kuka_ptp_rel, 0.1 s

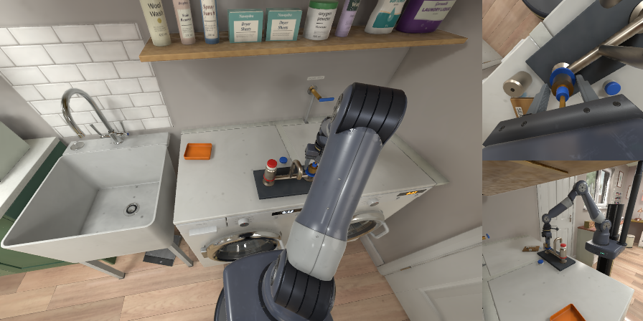R joints 33 45 80 0 55 168, 475 -267 94, 0 0 -100, 36 93 0, 54. Torso joints 548. Camera 19 139 722, 66 -11 -75, -17 -99 0

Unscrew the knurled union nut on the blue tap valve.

PTP_REL {A1 -0.01, A2 0.08, A3 -0.11, A4 -0.01, A5 0.08, A6 0.02}
GRIP(26.4)
